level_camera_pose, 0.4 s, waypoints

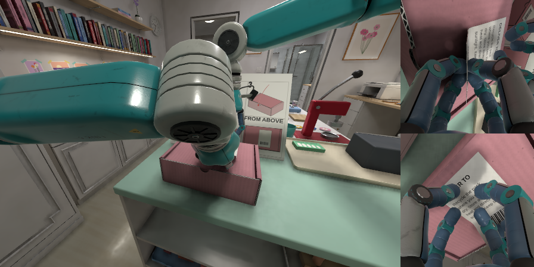R 66 159 336, 0 100 -1, -32 -1 -95, 26, tips 0 -20 123, 20 0 123, 0 20 123, -20 0 123. L 45 171 267, 23 71 67, -51 -50 70, 2, tips 0 8 122, 7 0 122, 0 -7 122, -8 0 121. Base. Head -6 24. Camera 265, 0 41 91, 100 0 0
R517540334500600499468499405026t500500500i500500500m500500500r500500500 L511543317523571567449450570002t500500500i500500500m500500500r500500500 B500500500 E500500

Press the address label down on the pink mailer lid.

R516546334500600499468499405026 L511543317523571567449450570000t500497499i492499496m500506497r504504498
